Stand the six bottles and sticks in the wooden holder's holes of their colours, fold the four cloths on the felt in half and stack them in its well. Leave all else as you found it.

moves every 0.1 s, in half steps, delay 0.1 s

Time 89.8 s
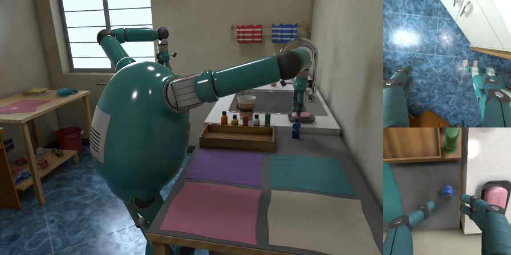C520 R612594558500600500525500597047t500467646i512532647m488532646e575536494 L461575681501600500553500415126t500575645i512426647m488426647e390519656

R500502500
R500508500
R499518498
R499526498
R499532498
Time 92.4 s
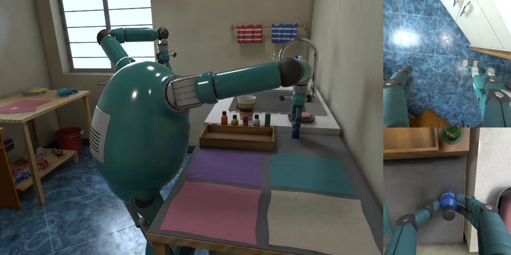C520 R612610558500600500525500597026t500479646i512522647m488522647e576542494 L461575681501600500553500415126t500575645i512426647m488426647e390519656

Rt500511496
Rt500511496i500491497m500491497
hold
Rm500492498
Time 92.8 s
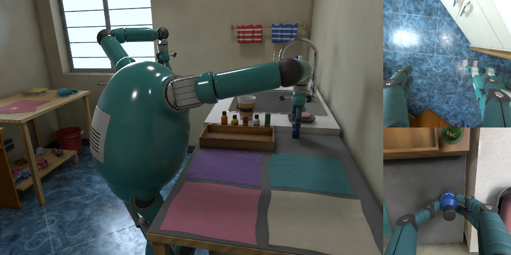C520 R612610558500600500525500597024t500480645i512521646m488522646e576542494 L461575681501600500553500415126t500575645i512426647m488426647e390519656

hold
R500498500
R500488500
R500476500
R500468500
R500464500
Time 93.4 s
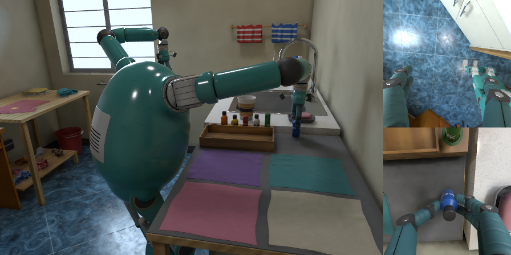C520 R612607558500600500525500597024t500480645i512521646m488522646e575540494 L461575681501600500553500415126t500575645i512426647m488426647e390519656

R500462500
R500464500
R495468498
R490468495
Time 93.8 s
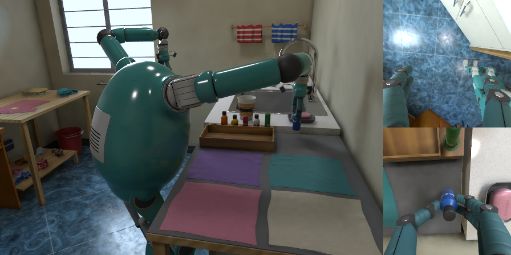C520 R611599558500600500525500597024t500480645i512521646m488522646e575537493 L461575681501600500553500415126t500575645i512426647m488426647e390519656

R475470489
R461470486
R447472482e488474464
R438476481
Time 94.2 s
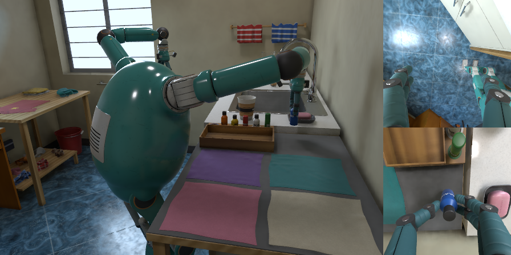C520 R605592555500600500525500597024t500480645i512521646m488522646e573533487 L461575681501600500553500415126t500575645i512426647m488426647e390519656

R436482486
R439488494
R439492502
R437494507
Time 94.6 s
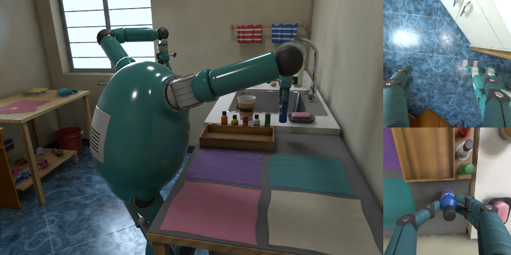C520 R591589553500600500525500597024t500480645i512521646m488522646e571530481 L461575681501600500553499415126t500575645i512426647m488426647e390519656

R436496509
R434498512
R431498513
R429496516e498486513
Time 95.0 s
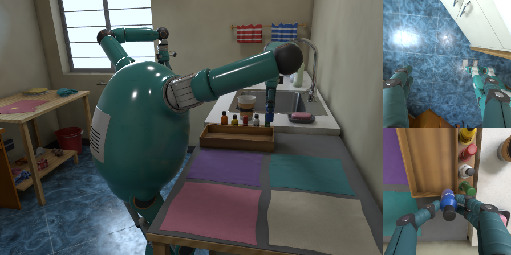C520 R577588555500600500525500597024t500480645i512521646m488522646e570528482 L461575681501600500553500415126t500575645i512426647m488426647e390519656

R430498518e498482518
R430500518
R432498519
R435500520
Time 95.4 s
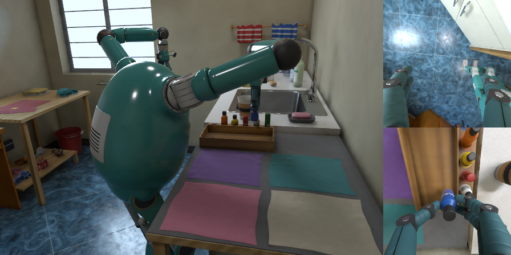C520 R561588559501600500525500597024t500480645i512521646m488522646e570525487 L461575681501600500553500415126t500575645i512426647m488426647e390519656

R434500523
R433502521
R435502520
R439502521
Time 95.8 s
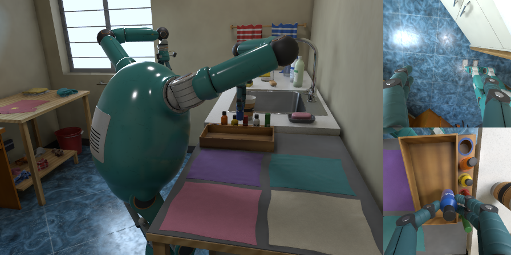C520 R547588564501600500525500597024t500480645i512521646m488522646e570523495 L461575681501600500553500415126t500575645i512426647m488426647e391519656

R442504522
R444504521e493486547
R447504525e490484550
R450506528
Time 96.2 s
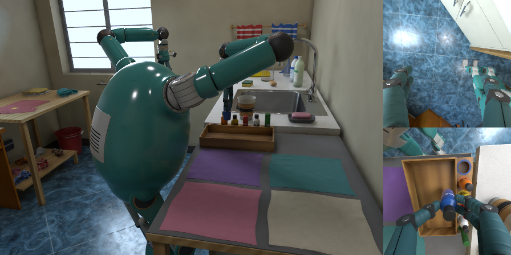C520 R534589569501600500525499597024t500480645i512521646m488522646e569520506 L461575681501600500553500415126t500575645i512426647m488426647e390519656

R454512533499502503500
R463508540
R474510541
R485512541
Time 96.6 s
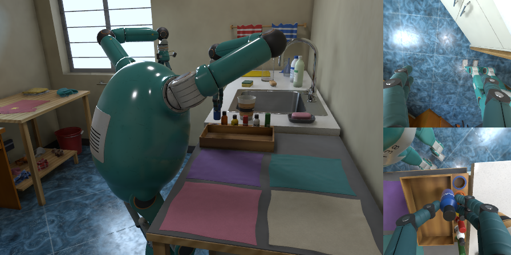C520 R525591577500600500526500597024t500480645i512521646m488522646e567520519 L461575681501600500553500415126t500575645i512426647m488426647e390519656

R493512542
R498514539
R502518525
R501520510
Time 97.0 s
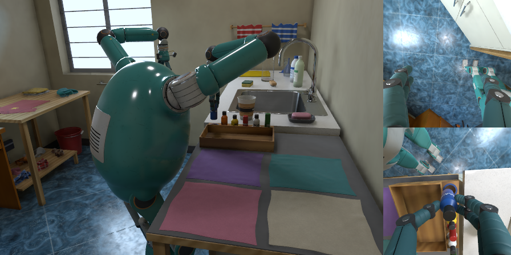C520 R523594586500600500526500597024t500480645i512521646m488522646e566523526 L461575681501600500553500415126t500575645i512426647m488426647e390519656

R500524500e499502504
R499524498e498504507
R500514500
hold
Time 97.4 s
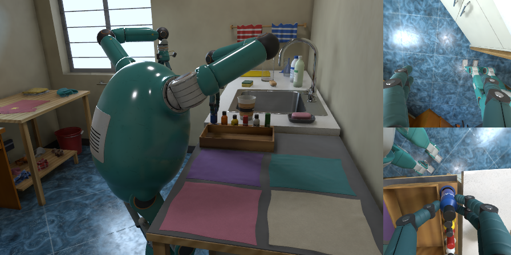C520 R523599586500600500526500597024t500480645i512521646m488522646e566524527 L461575681501600500553500415126t500575645i512426647m488426647e390519656

hold
hold
R501502497
R501504497
R502506499
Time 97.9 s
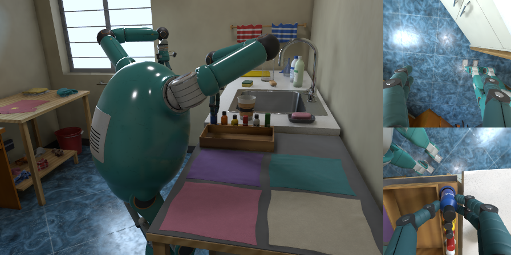C520 R524600586500600500526500597024t500480645i512521646m488522646e566525527 L461575681501600500553500415126t500575645i512426647m488426647e390519656

R500508500
R500512500
R500516500
R500518500
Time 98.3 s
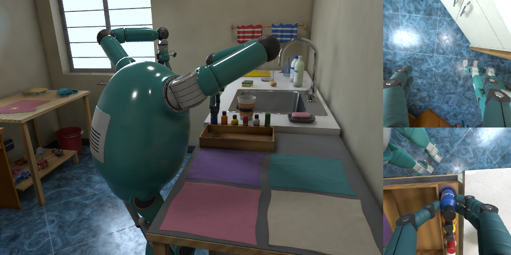C520 R524602586500600500526500597024t500480645i512521646m488522646e567526528 L461575681501600500553500415126t500575645i512426647m488426647e390519656

R500518500
R500516500
R500516500
R500514500t500510497i500491497m500491497
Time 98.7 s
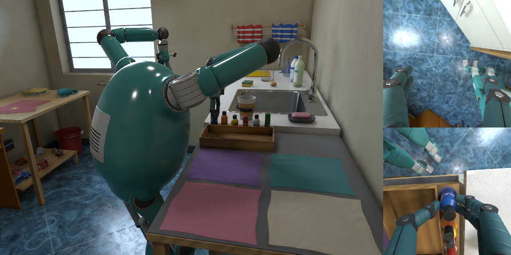C520 R524606586500600500526500597024t500480645i512521646m488522646e567528528 L461575681501600500553500415126t500575645i512426647m488426647e390519656

R500510500
hold
hold
hold
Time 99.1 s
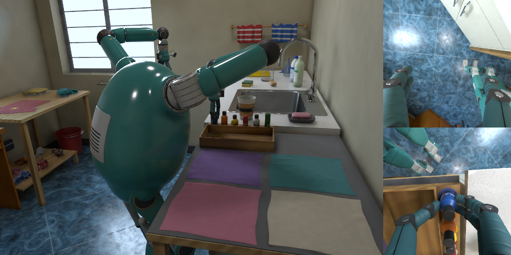C520 R524608586500600500526500597024t500480645i512521646m488521646e567529529 L461575681501600500553500415126t500575645i512426647m488426647e390519656

R500500500t500505499i500496499m500496499
Rt500501500i500500501m500500501
Rt500499500i500502500m500502500
Rt500498500i500503500m500503500
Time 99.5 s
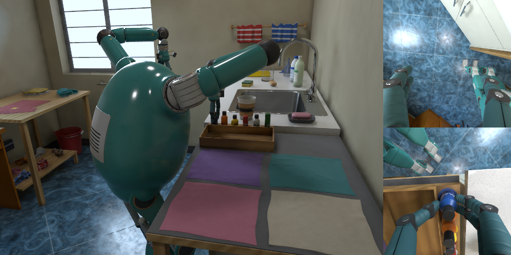C520 R524608586500600500526500597027t500479646i512522647m488523647e567529529 L461575681501600500553500415126t500575645i512426647m488426647e390519656

Rt500496499i500503499m500503499
Rt500491500i500508500m500508500
Rt500492500i500506500m500506500
Ri500504500m500504500
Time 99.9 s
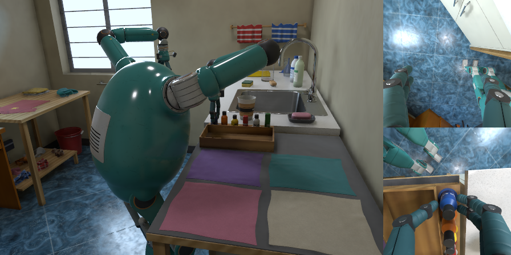C520 R524608586500600500526500597040t500471646i512529647m488529646e567529529 L461575681501600500553500415126t500575645i512426647m488426647e390519656

hold
hold
R500494500
R500484500
R500474500
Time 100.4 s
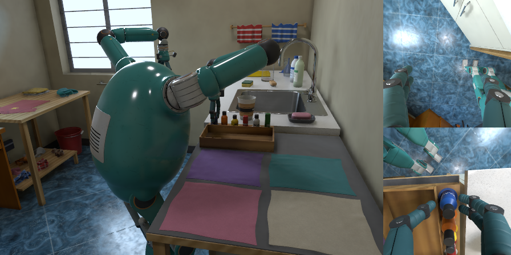C520 R524606586500600500526500597043t500469646i512530647m488530646e567528528 L461575681501600500553500415126t500575645i512426647m488426647e390519656

R500466500
R500460500
R500458500
R500464500
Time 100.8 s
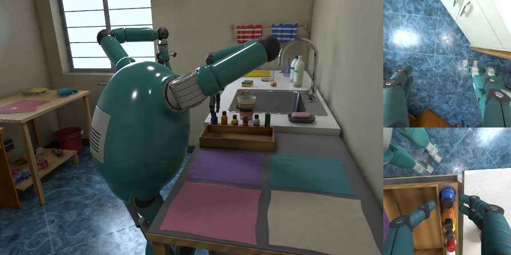C520 R524598586500600500526500597043t500469646i512530647m488530646e566525526 L461575681501600500553500415126t500575645i512426647m488426647e390519656

R501470502
R500480500
hold
R500498500
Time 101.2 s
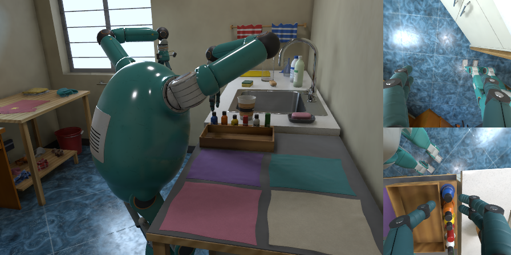C520 R524593586500600500526500597043t500469646i512530647m488530646e566523526 L461575681501600500553500415126t500575645i512426647m488426647e390519656

hold
hold
R500498500t500497499i500503500m500503500 L507500496500496500500t500492500i500509500m500509500
R501496497499498498500 L513500489500492500500t500488500i500512500m500512500
R503494497499492498500t500497500i500503500e498490494 L516500486500490500500t500489500i500511500m500511500
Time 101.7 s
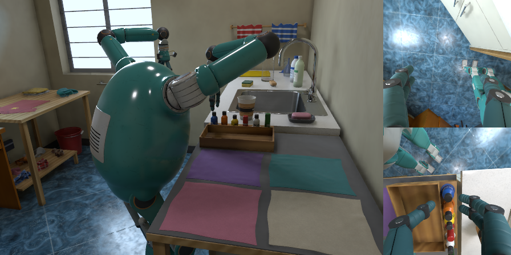C520 R524593586500600500525500597047t500467645i512531647m488532646e566522525 L463575680501600500555499417117t500568646i512434647m488434647e391520657

R503492497500486500500 L518500485500490500500t500491500i500511500m500511500
R502492495501482502500 L521500482500488500500t500493500i500511500m500511500
R502494493500478500500 L523502481500486500500t500494500i500511500m500511500
R502492493500476500500 L526500478500486500500t500494500i500511500m500511500
